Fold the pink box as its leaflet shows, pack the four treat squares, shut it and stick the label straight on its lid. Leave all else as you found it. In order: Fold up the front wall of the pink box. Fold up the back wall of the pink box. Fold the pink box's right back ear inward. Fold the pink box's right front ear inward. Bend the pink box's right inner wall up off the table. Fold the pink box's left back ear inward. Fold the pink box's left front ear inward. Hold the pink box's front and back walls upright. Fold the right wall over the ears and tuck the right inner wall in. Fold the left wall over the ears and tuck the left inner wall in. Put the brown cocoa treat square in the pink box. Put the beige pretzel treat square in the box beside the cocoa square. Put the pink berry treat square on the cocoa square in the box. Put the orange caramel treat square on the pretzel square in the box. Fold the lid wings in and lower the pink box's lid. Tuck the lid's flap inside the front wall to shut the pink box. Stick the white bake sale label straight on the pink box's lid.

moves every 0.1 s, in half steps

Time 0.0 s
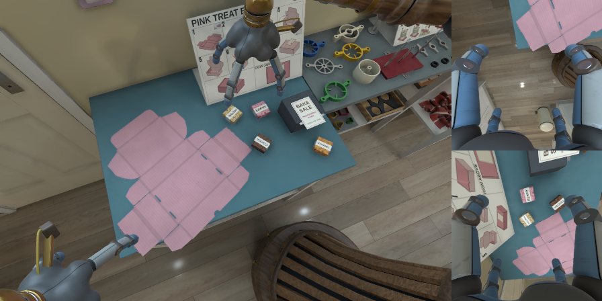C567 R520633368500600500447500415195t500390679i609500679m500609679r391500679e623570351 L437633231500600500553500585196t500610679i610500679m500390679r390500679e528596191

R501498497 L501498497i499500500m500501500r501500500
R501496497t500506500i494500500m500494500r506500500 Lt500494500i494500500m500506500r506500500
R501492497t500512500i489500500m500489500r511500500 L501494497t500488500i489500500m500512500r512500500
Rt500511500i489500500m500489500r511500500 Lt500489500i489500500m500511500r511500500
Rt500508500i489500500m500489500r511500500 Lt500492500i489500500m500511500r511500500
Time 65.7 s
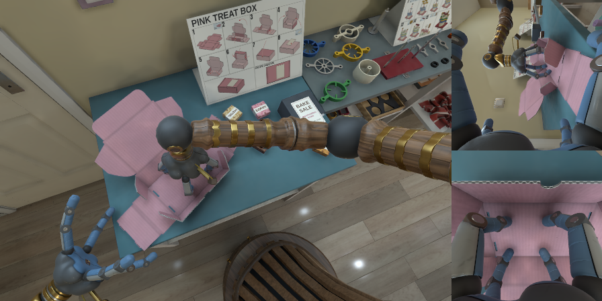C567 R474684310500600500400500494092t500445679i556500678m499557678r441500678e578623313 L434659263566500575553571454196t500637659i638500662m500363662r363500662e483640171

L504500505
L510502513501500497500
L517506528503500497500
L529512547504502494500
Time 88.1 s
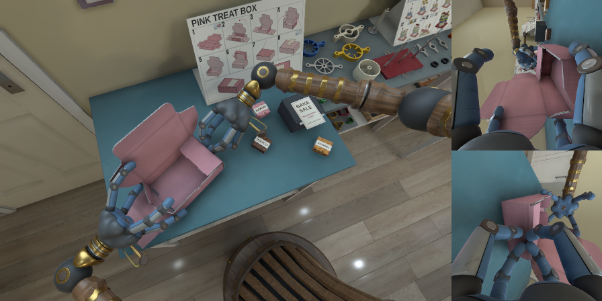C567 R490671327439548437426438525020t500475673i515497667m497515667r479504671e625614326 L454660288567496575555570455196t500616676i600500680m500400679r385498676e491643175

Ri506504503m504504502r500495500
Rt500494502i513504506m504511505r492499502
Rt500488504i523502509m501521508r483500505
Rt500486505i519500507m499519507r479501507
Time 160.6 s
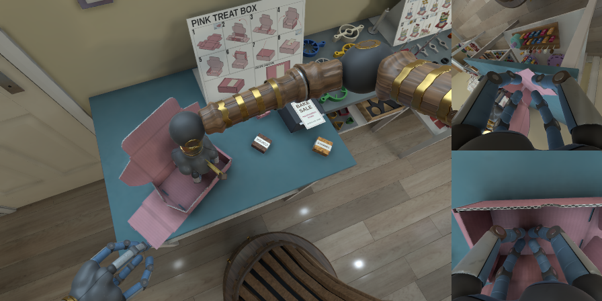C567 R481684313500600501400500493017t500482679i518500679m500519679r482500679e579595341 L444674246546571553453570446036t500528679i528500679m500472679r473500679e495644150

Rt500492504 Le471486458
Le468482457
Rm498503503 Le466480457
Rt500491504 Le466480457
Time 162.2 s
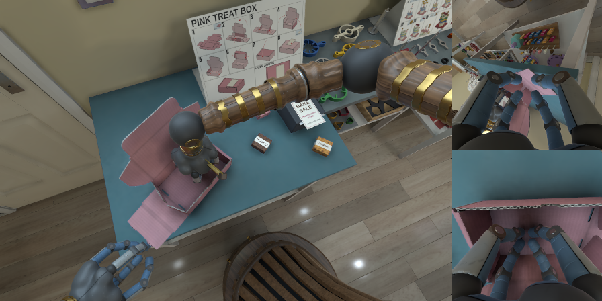C567 R480684313500600501400500493017t500481679i518500679m500518679r481500679e580595341 L444675246546571553453570446036t500528679i528500679m500472679r473500679e462620118

Rt500493503i513503505 Le459458482
L502498499e457458484
Le458456486
Rr501500500 Le460456490
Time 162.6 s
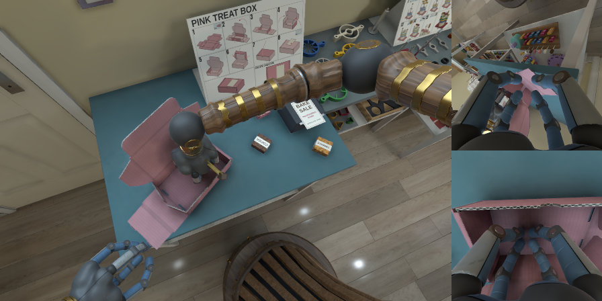C567 R480684313500600501400500493017t500481679i519500679m500518679r481500679e580595341 L444674246546571553453570446036t500528679i528500679m500472679r473500679e453610114

Rt500494504m500505502 Le459454494
Ri512504506 L503500501t500502500i502500500m500498500r498500500e462456496
L507502497497492493500t500508500i507500500m500492500r492500500e480474493
L516506492492484486500t500513500i513500500m500487500r487500500
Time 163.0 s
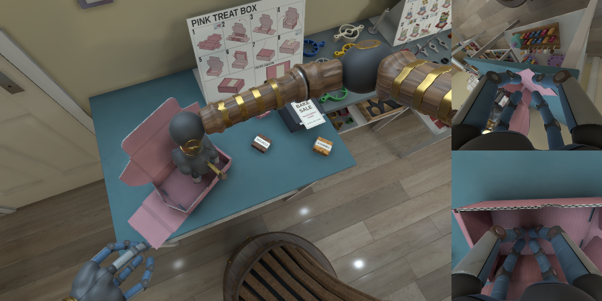C567 R481684313500600501400500494017t500482679i519501679m500519679r482500679e580595341 L444675246547571553456571445041t500531679i530500679m500470679r470500679e446601113

Rt500493503 L523508487488474479500t500516500i516500500m500484500r483500500
Ri512502505m500503501 L529510487485468473500t500512500i514500500m500486500r486500500
L529512487485466472500t500507500
Rr499500500 L528512485484466470500m500496500
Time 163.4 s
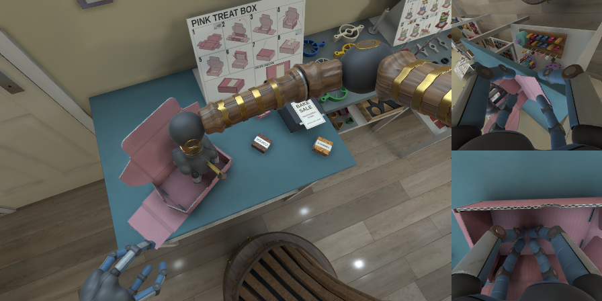C567 R481684313500600501400500493017t500482679i519501679m500519679r482500679e579595341 L450677243547568557483570430074t500547679i546500679m500453679r453500679e451604108

L525512486484466470500r499500500
L523514487483466472500
Rm500502502 L524520495486472475500
L527528504490478480500
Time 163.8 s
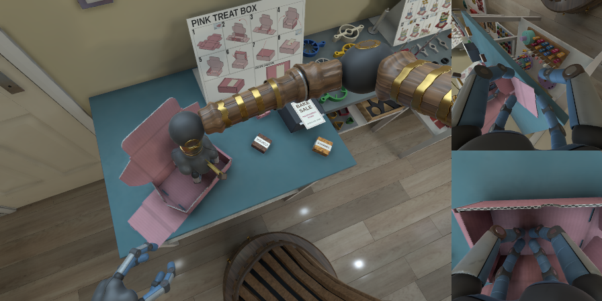C567 R481684313500600501400500493017t500482679i519501679m500519679r482500679e579595341 L454680240546565561516561423076t500548679i548500679m500452679r452500679e458606104

L526530518494486490500e505514513
Rt500493503i511502506m500502502 L523524527497496497500e495512521
L522508528e492510523
Ri511502506 L516492526
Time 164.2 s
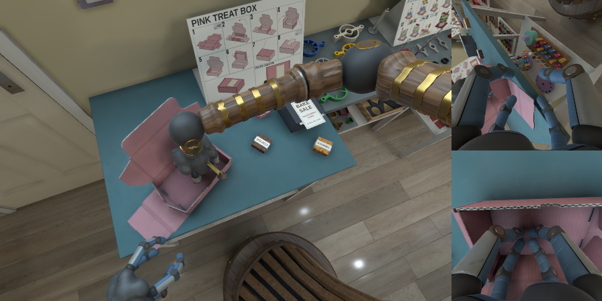C567 R481684313500600501400500493017t500481679i519500679m500518679r481500679e579595341 L459685245546564561524558422076t500548679i548500679m500452679r452500679e458610107

L510478520
L504470516
Rt500495502 L495468521
Rm501503501 L486474536498500501500
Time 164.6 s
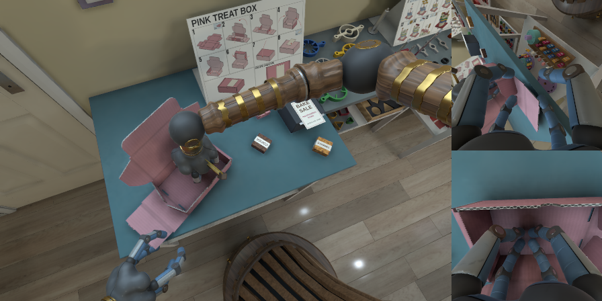C567 R480684313500600501400500493017t500481679i518500679m500518679r481500679e580595341 L460680249546564561524558422076t500548679i548500679m500452679r452501679e456609109

L471486548496500500500
L456496553494500500500e464510561
L450498554492500501500e465510565
Rt500496502 L449498552492498501500e461500565
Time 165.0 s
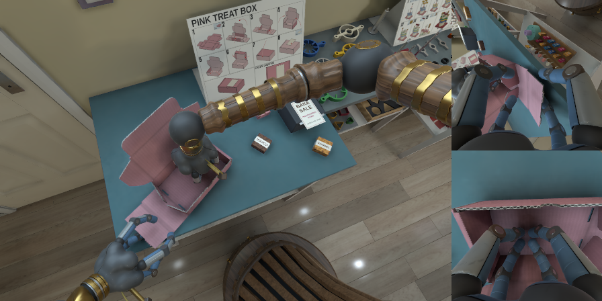C567 R481684313500600500400500493018t500481679i518500679m499518679r481500679e580595341 L451678260546567558523554419076t500548679i548500679m500452679r452501679e448610121

L460500541494498502500r500498500
L474500527496500501500r500499500
Ri512503505 L489498515
Rt500497502m502503501 L498498505r500501500
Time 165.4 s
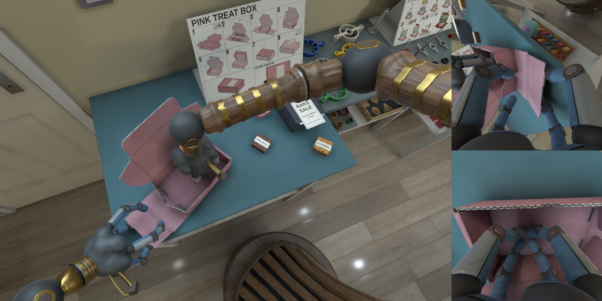C567 R481684313500600500400500493018t500481679i518500679m499518679r481500679e580595341 L445678266546569555523551417077t500548679i548500679m500452679r452499679e442609130

hold
Lt500499500
L503500503
L511500513493500505500
